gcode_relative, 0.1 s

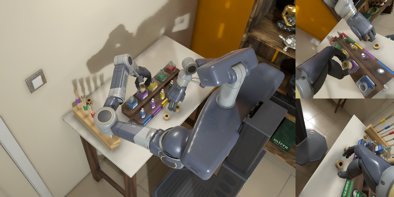R 312 -156 47, 0 -14 -99, 1 99 -14, 56, tips 15 12 124, 24 82 126, 7 82 125, -10 41 66, -22 39 60. L 483 -71 141, 0 11 -99, 24 97 11, 25, tips 15 -25 124, 24 -65 125, 7 -65 125, -10 -43 56, -22 -42 51. Base. Camera -169 692 1382, 38 -47 -80, -77 -64 1

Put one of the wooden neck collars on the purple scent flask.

T1 G91 G1 X0.0 Y0.0 Z0.0 A0.0 B0.0 C0.0 S55.7
T2 G91 G1 X-0.5 Y0.1 Z-0.6 A-0.1 B-0.1 C-11.9 S10.1
